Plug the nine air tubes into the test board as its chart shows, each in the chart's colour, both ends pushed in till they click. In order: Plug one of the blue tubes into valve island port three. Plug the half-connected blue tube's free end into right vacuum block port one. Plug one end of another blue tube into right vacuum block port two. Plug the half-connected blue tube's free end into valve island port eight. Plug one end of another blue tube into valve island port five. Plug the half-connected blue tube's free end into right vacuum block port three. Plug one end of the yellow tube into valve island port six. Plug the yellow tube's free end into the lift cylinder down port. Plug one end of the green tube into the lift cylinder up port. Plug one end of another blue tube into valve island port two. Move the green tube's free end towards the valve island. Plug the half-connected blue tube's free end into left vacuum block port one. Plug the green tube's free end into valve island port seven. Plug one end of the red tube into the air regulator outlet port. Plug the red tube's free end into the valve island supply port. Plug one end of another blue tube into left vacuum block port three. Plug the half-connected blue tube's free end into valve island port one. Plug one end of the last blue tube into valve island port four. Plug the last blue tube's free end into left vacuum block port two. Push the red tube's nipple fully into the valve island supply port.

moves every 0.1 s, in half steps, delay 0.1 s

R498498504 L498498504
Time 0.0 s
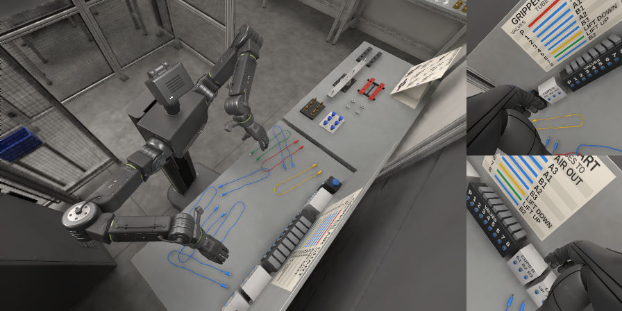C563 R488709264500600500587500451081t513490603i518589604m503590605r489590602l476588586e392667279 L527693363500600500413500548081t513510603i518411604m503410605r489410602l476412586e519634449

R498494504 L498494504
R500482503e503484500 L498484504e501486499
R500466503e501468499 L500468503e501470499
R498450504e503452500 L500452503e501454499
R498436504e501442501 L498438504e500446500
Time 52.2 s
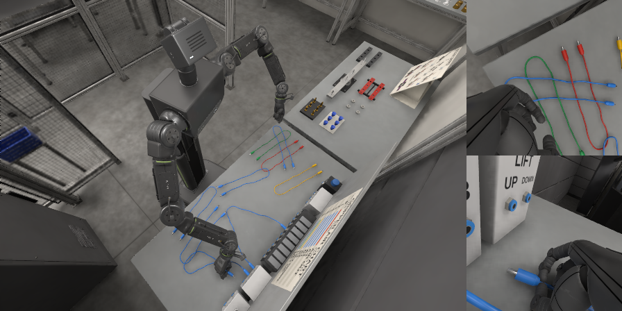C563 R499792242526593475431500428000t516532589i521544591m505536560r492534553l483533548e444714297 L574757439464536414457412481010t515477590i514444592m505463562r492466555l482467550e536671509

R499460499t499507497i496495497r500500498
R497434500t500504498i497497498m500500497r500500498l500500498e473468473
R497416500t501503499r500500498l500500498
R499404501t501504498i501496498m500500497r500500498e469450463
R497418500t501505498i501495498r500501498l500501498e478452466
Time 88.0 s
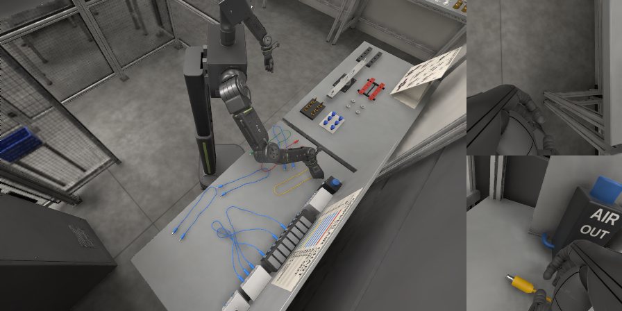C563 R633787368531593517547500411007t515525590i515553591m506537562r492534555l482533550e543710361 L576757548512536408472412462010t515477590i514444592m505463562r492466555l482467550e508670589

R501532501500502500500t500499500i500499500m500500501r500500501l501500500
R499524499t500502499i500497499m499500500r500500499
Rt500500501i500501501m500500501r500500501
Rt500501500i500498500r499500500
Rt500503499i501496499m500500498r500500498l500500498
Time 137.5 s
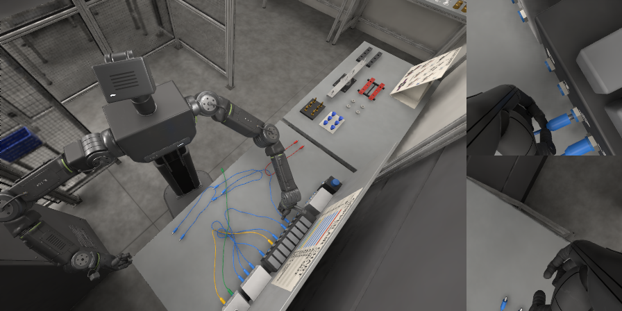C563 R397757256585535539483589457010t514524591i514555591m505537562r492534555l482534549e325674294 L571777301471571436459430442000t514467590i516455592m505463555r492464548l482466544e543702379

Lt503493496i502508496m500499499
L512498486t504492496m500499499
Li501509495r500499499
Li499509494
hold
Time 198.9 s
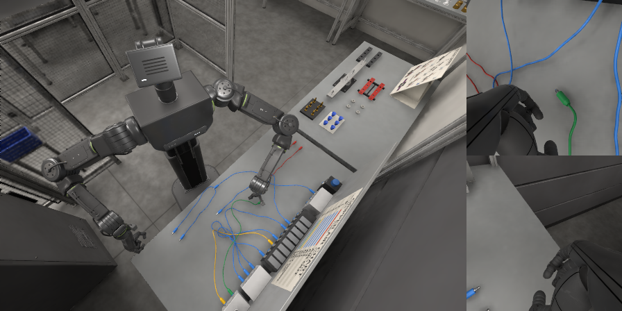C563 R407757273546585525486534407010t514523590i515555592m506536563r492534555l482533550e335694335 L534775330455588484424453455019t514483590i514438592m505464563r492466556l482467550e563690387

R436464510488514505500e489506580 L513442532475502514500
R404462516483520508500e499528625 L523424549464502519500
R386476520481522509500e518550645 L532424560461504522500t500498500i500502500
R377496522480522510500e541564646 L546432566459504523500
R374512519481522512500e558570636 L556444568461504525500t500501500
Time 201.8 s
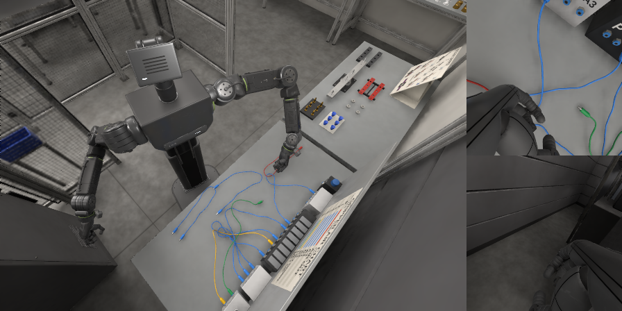C563 R351765278531593482450500413010t514523590i515555592m506536563r492534555l482533550e353711381 L562757361426536443453412505009t514476590i515445591m506464562r492466555l482467550e563671440

B502522537
B501527545
B501531553
B502535561
B502538567
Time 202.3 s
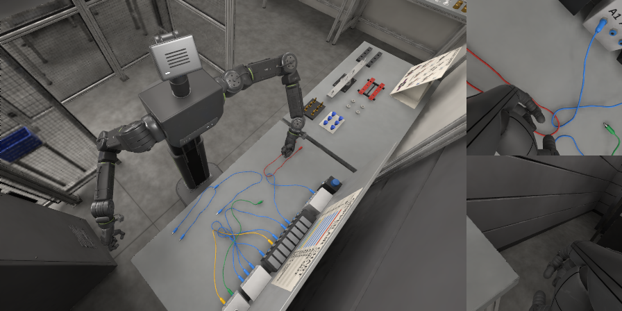C563 R381765273533593487464500407010t514523590i515555592m506536563r492534555l482533550e366711374 L577757386435536433453412498009t514476590i515445591m506464562r492466555l482467550e566671464

B502541572
B501544576
B501546579
R498498504500500500500 B501546580
B502546581
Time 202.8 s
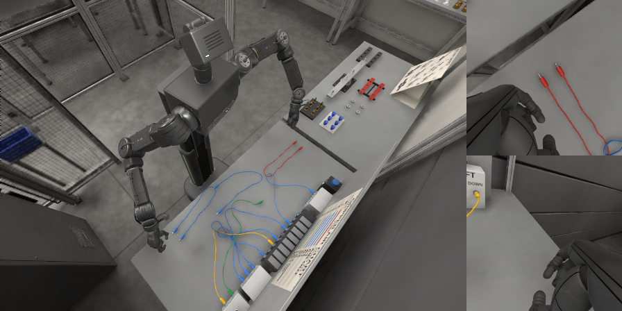C563 R435765274536593496490500400010t514523590i515555592m506536563r492534555l482533550e394711368 L593757436456536418455412486009t514476590i515445591m506464562r492466555l482467550e561671508

B502547581
B501546579
B501544576
B502541572
L496498498 B502538567
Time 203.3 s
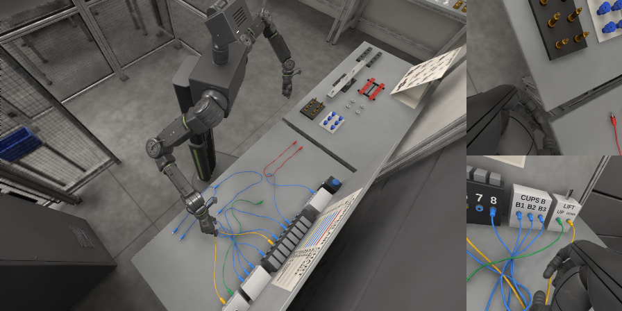C563 R491765292535593507520500402010t514523590i515555592m506536563r492534555l482533550e424711369 L594757494482536408462412473009t514476590i515445591m506464562r492466555l482467550e542671553

B501535561
B501531553
B502526545
B502521537
B501516529
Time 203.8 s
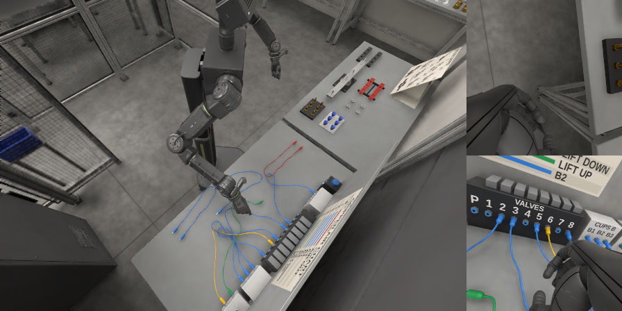C563 R527765316533593514541500409010t514523590i515555592m506536563r492534555l482533550e445711376 L584757535503535407468412466009t514476590i515445591m506464562r492466555l482467550e521671581

B501511519
B501505509
hold
hold
hold
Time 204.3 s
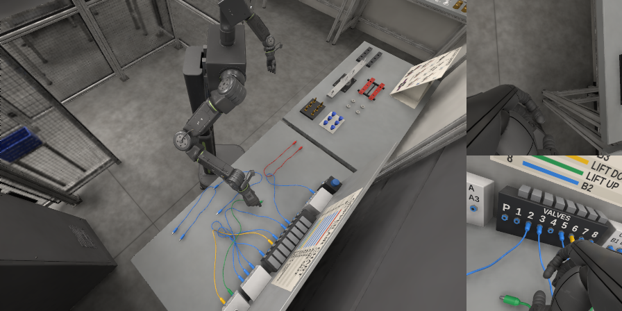C563 R537765323532593516547500412010t514523590i515555592m506536563r492534555l482533550e451711378 L580757546509535407471412464009t514476590i515445591m506464562r492466555l482467550e513671588

hold
hold
R504526502
R510556499500498500500
R511588498500496500500
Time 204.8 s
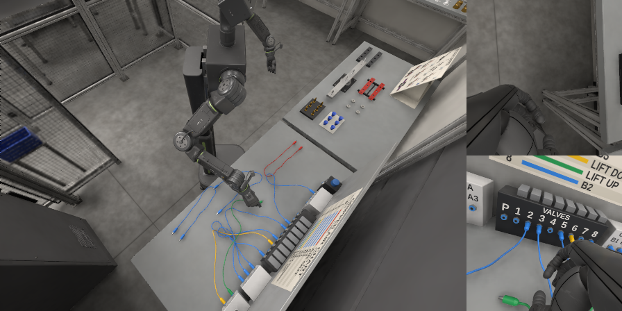C563 R537766323532593516547500412010t514523590i515555592m506536563r492534555l482533550e451712378 L580757545508536407471412464009t514476590i515445591m506464562r492466555l482467550e513671588

R510602496
R507580499
R503546500
hold
hold
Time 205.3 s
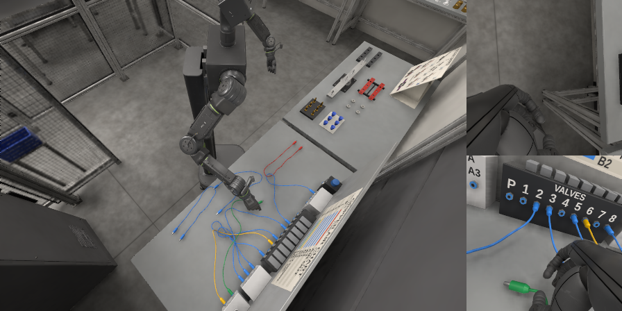C563 R539782323532593517548500412010t514523590i515555592m506536563r492534555l482533550e457717378 L580757545508536407471412463009t514476590i515445591m506464562r492466555l482467550e513671588

hold
hold
R507516499501488501500t500501500i500499499
R514532498501480501500t500503499i500496498m500500499r500500499l501500499
R514542498501478501500t500502500i500498500r500500501l501500500
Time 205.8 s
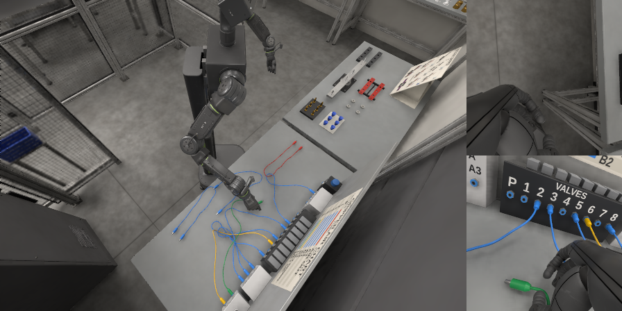C563 R539783323531593518549500413010t514523590i515555592m506536563r492534555l482533550e457717377 L580757545508536407471412464009t514476590i515445591m506464562r492466555l482467550e514671588

R510540496500482500500i500499500r500501500
R504536496t500504499i500496499m500500498r500500498l500500499
R500530497t500499500i500499500m500500501r500500499l500501500
R499518499500498500500t500502499i500497499m499500500l500500499
Rt500499501i500501501m500500501r500500501l500500501
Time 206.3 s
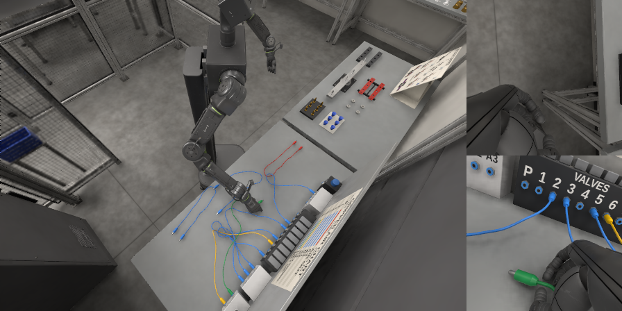C563 R541791323529593521559500419004t515527590i515551591m506536561r492534554l482533549e461714369 L580757545508536407471412464009t514476590i515445591m506464562r492466555l482467550e514671588

Rt500501500i500499500
Rt500504499i500496499m500500498r500500498l500500499
Rt500505498i501495498m500500497l501500498
R500504500t500506498i501493498
Rt500506498i501494498m500500497r500500498l501500498
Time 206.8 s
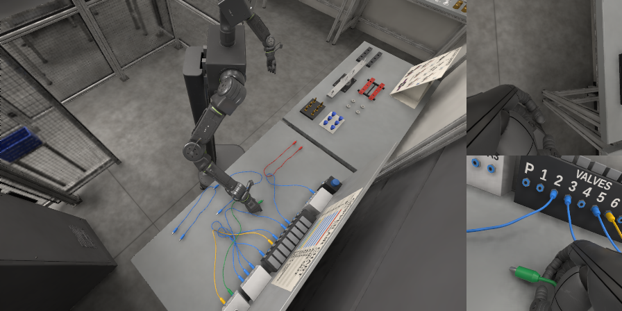C563 R541792323529593521559500419000t515530588i516548590m505536560r492534553l482533549e461714368 L580757545508536407471412464009t514476590i515445591m506464562r492466555l482467550e514671588

R500494500r500500498l500500498
R500480500t500504499i500496499m500500497r500500498l500500498
R499458499i501496499r500500498l500500498
R499434499t501505499i501495499m500500497r500500498
R500432500t500501503i500499502m500500507r500500505l500500504
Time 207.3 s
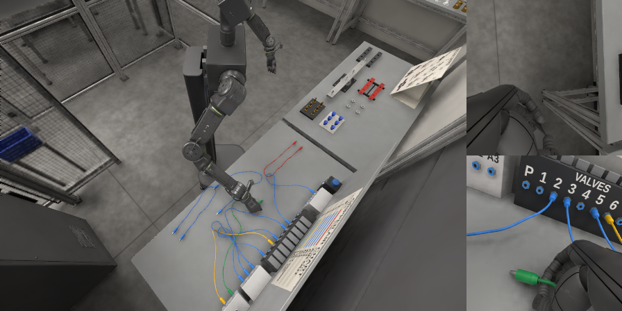C563 R541789323528593521559500419000t515534588i516543589m506536556r492534551l482533546e460714369 L580757545508536407471412464009t514476590i515445591m506464562r492466555l482467550e513671588

R499452501t500502502i500498501
R500476500t500503501i500497500
Rt500504500i500496499
Rt500505500i500495499
Rt500505499i501496498
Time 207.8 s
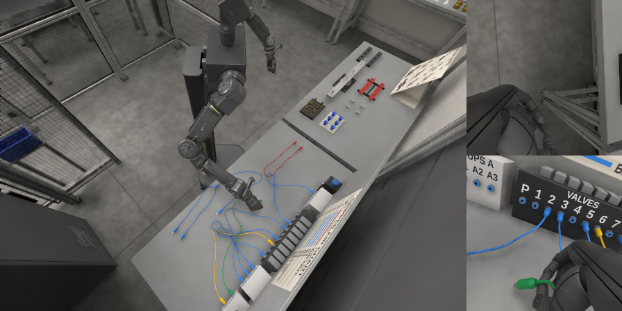C563 R541781323528593521559500419000t514534591i516543592m506536563r492534555l482533550e457711369 L580757545508536407471412464009t514476590i515445591m506464562r492466555l482467550e513671588

Rt500506499
Rt501504497i501496497m500501499
Rt502508495i501492495m500500498r500500498l500500498
Rt502510493i501489492m500500497
Ri502490493m500500497r500500497l501500498
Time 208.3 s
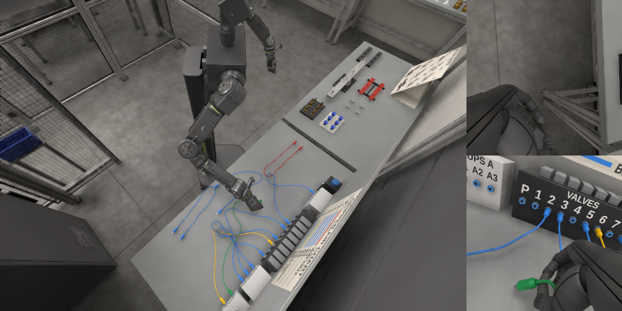C563 R541781323529593521559500419000t514535592i516543593m506537562r492534555l482533549e457711369 L580757545508536407471412464009t514476590i515445591m506464562r492466555l482467550e514671588

Ri502490493m500500497l501500498
R499510499495500507500m500500497r500500498
R499522499489500515500r500500498l500500498
R496530498483502520500m500500497r500500498l500500498
R494530497482502525500r500500498
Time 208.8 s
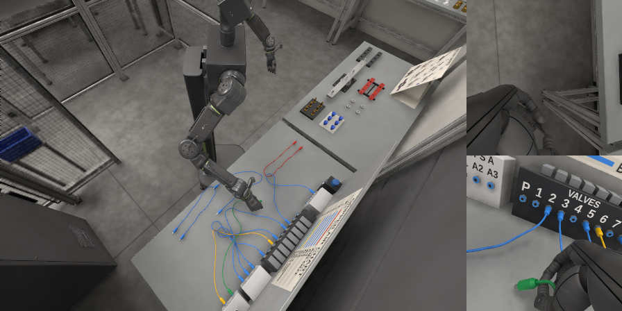C563 R541782322526595519559500419000t514535591i516543592m506537557r492533552l483533546e457713370 L580757545508536407471412464009t514476590i515445591m506464562r492466555l482467550e514671588

R492530497480502526500m500500497r500500498l500500498
R492528497480500526500r500501498l500501498
R493524495482500525500m500501498
R493520495485500519500
R496514496491500514500t502506495i501495495m500500501r500500501l500500501
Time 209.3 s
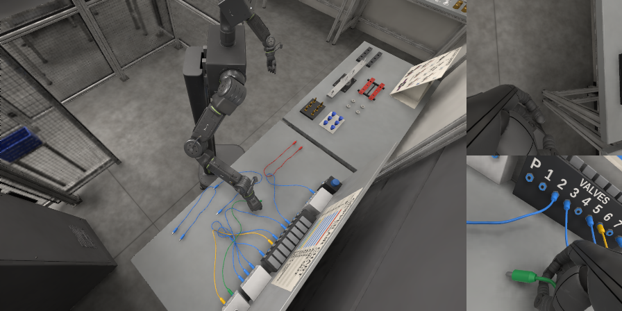C563 R539788321509599506559500419000t514535591i516543592m506537554r492534549l482534543e462720376 L580757545508536407471412464009t514476590i515445591m506464562r492466555l482467550e513671588

Rt501497498i500504498m500500503r500498502l500499504
Rt501489499i499511499m500498506r500499505
Rt500488501i498512501m499499507
Rt500491501
Rm500501504r500500502l500500501
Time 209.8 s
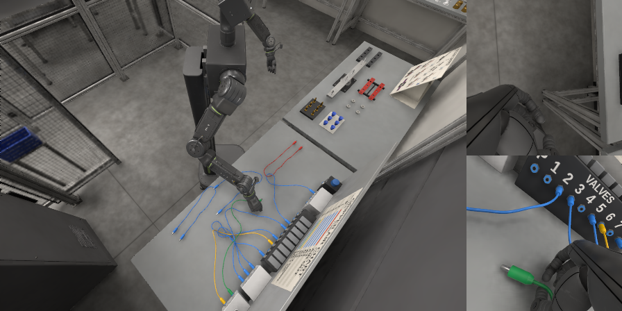C563 R538790321503600502559500419004t514527590i515552591m505536559r492533553l482533547e464722377 L580757545508536407471412464009t514476590i515445591m506464562r492466555l482467550e513671588

Ri500501500m500501502l500500501
Rr499501502l500500503
hold
hold
hold
hold
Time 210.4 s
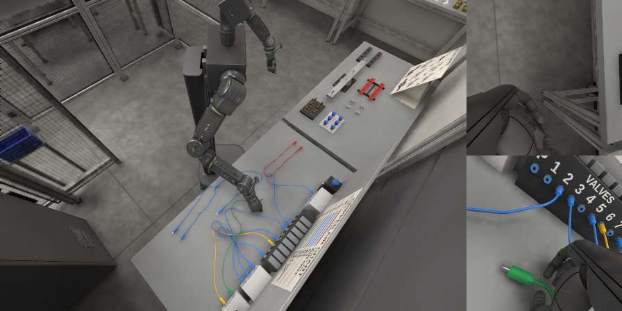C563 R538790321503600502559500419010t514523591i515556592m505537562r491534556l482533550e464722377 L580757545508536407471412464009t514476590i515445591m506464562r492466555l482467550e514671588

hold
R501498507497496503500
R504494513496492504500
R506492516494490505500
R506492516494490505500
R505494512496492504500
R501498507
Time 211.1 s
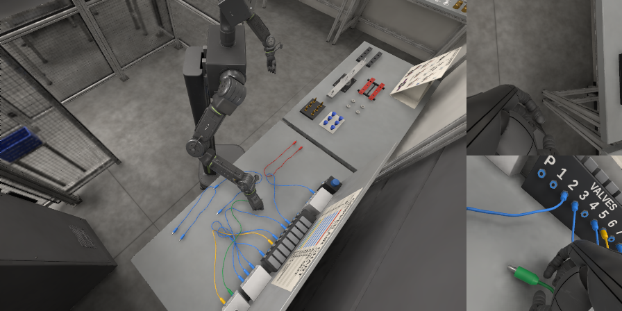C563 R539789323500600499562499422010t514523591i515556592m505537562r491534556l482533550e463722378 L580757545508536407471412464009t514476590i515445591m506464562r492466555l482467550e514671588

hold
hold
Rt500503500i500497500
Rt500505500i500495500
Ri500495500
Ri501495500
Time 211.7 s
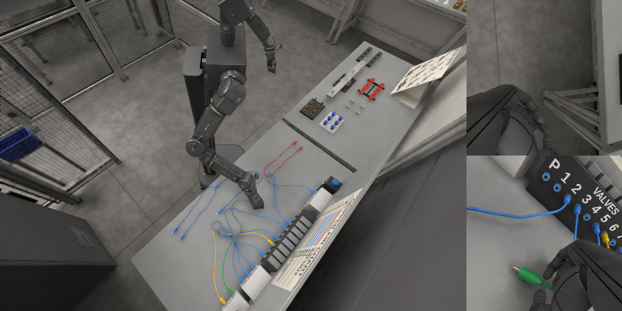C563 R540789324499600499564499423007t514526591i515553592m505537562r491534556l482533550e463722378 L580757545508536407471412464009t514476590i515445591m506464562r492466555l482467550e514671588

Ri501495500
Rt500501500i501495500
Rt500502500i500495500
Rt500503500i500495499
Rt500504500i500495499
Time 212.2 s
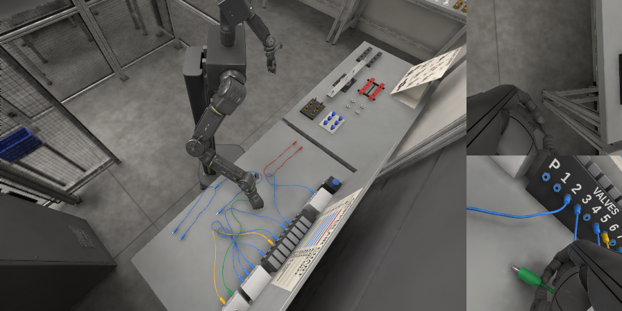C563 R540789324499600499564499423000t514529591i516546592m505537563r491534556l482533550e463722378 L580757545508536407471412464009t514476590i515445591m506464562r492466555l482467550e514671588

Rt500505500i501495499
Ri500497499
Rt501502498i501497498
Rt501506497i502493496m500500498r500500498l501500498
Rt501505497m500500497
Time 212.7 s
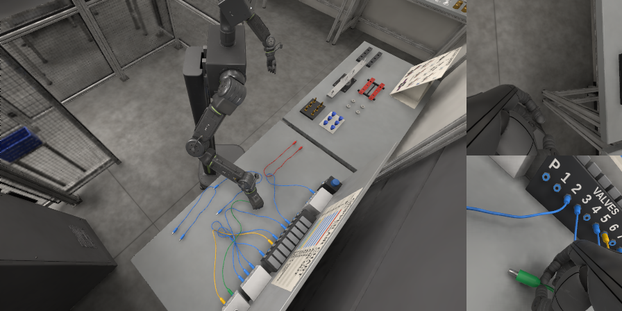C563 R540789324499600499564499423000t514531592i516544593m505537563r491534556l482533550e463722378 L580757545508536407471412464009t514476590i515445591m506464562r492466555l482467550e514671588

R499498499i500494496r500500497l501500498
R499488499m500500497l500500498
R499476499r500500498l500500498
R499458499507500493500m500500497r500500498l500500498
R497442497513500485500r500500498l500500498
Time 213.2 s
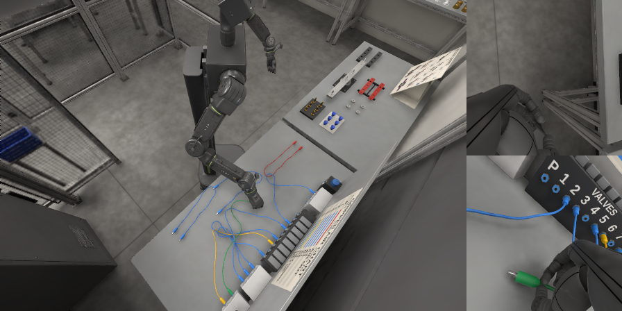C563 R539786324499600499564499423000t515531591i516543592m505537558r491534552l482533547e462720377 L580757545508536407471412464009t514476590i515445591m506464562r492466555l482467550e514671588

R496432496518500478500m500500497r500500498
R496432496520500477500t500506497i501494496r500500498l501501498
R497450497515500481500t501507496i502493495m500500498r500501498
Rt501508496i502492495m500501498r500501498
Rl500501499
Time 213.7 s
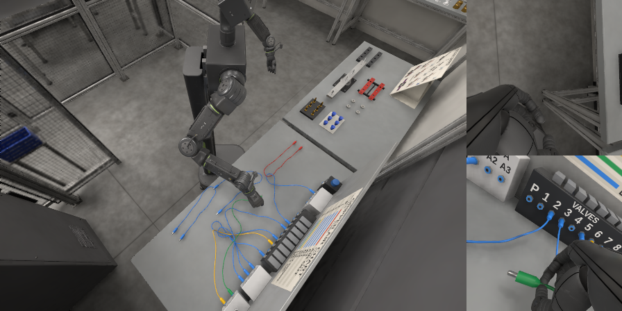C563 R539775324511599509564500423000t515531591i516543592m505537555r492534549l482534544e456713373 L580757545508536407471412464009t514476590i515445591m506464562r492466555l482467550e514671588

Rt501509496
Rm500500499r500501499
Rr500501499l500500499
R496490493501510499500t501509495i502491494
R494470481504532499500r500501499
R488458463506554497500
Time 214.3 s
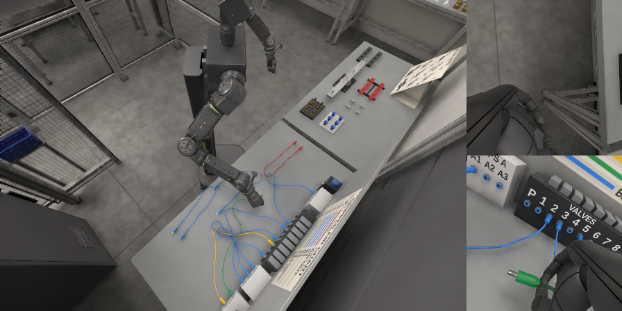C563 R539773324514599510563499422000t515531591i516543592m505538553r492535548l482535543e455713373 L580757545508536407471412464009t514476590i515445591m506464562r492466555l482467550e514671588

R484456444507570496500t501510495
R479466430506578495500
R479480420506582495500
R479494414505582493500e569548502
R480504413505582493500
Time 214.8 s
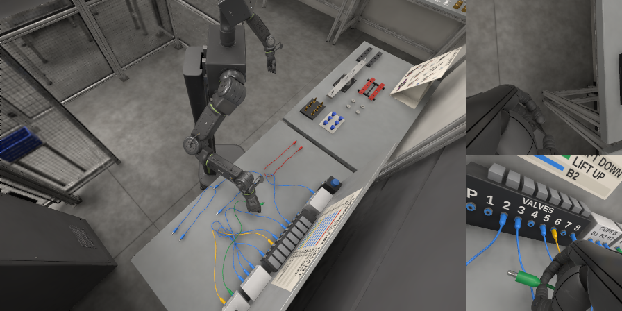C563 R537766313521597507523502403000t515532591i516543592m505538553r492536547l482535543e462721378 L580757545508536407471412464009t514476590i515445591m506464562r492466555l482467550e513671588

R483510413503582492500
R484516414502582493500
R489520416502582493500
R491526416500582494500
R500530419499580493500e608508461
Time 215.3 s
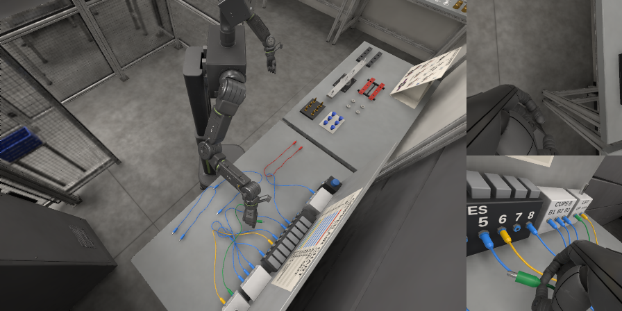C563 R534768295528596496467506406000t514532591i516543592m505538553r492536547l482535543e479729376 L580757545508536407471412464009t514476590i515445591m506464562r492466555l482467550e513671588

R505534425497578494500e608498459
R512534435497568494500e601490457
R517532447497554497500
R523526457497536497500
R527522462499522499500
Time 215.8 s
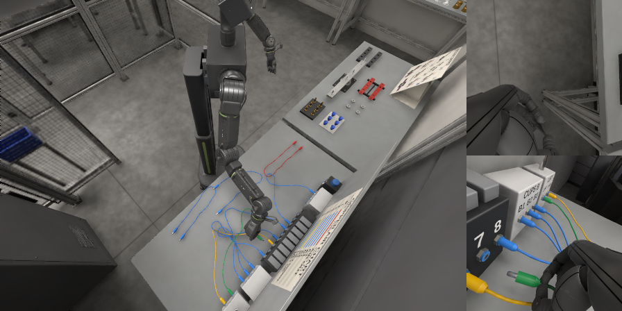C563 R535775280527595482426509433000t514532591i516543592m505538553r492536547l482535543e500729368 L580757545508536407471412463009t514476590i515445591m506464562r492466555l482467550e513671588

R524516470
R515508481
hold
hold
hold
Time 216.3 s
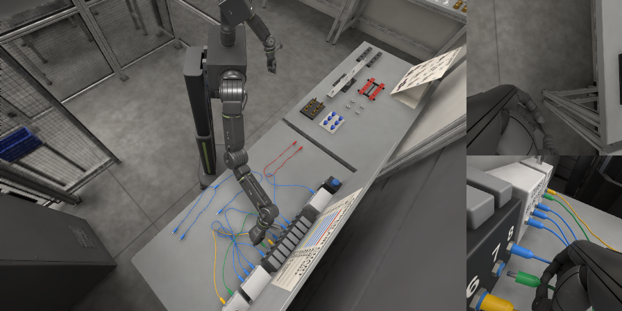C563 R539778274526594479420509441000t514532591i516543592m505538553r492536547l482535543e509726363 L580757545508536407471412463009t514476590i515445591m506464562r492466555l482467550e513671588

hold
R500500500505502493500
R501500499509504486500
R500500497512504481500
R502500496514504479500
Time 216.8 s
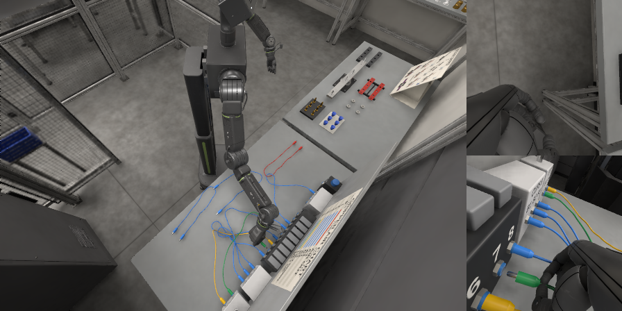C563 R540778274528594481420512442000t514532591i516543592m505538553r492536547l482535543e509726362 L580757545508536407471412464009t514476590i515445591m506464562r492466555l482467550e513671588

R503500494512504484500
R506498492508502488500
R509498489
R511498488
R512500486
